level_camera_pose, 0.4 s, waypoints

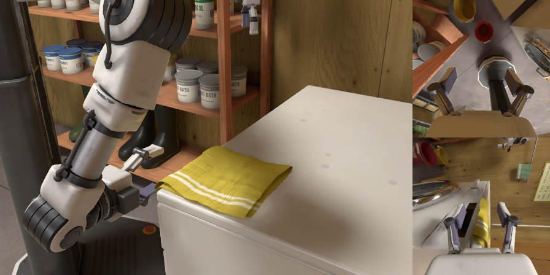R -110 405 689, 55 13 83, 11 -99 8, 66. L 126 332 1431, 0 100 0, 16 0 -99, 96. Camera 1252, -2 44 90, 100 4 0
R473601422555513583511401508066 L532583608500600500516500401096

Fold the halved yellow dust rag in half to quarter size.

R481602423558511581507401509066
